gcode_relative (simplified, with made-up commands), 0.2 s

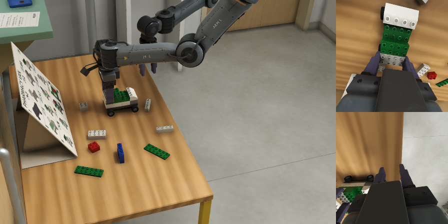R 283 -120 81, 0 0 -100, -99 -14 0, 41. L 478 -8 76, 1 -1 -100, 0 100 -1, 62. Base. Camera 751 1492 1183, -26 -74 -62, -95 31 3

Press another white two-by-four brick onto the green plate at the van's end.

T2 G91 G1 X3.1 Y-2.1 Z5.5 A0.1 B0.1 C0.0 S73.3
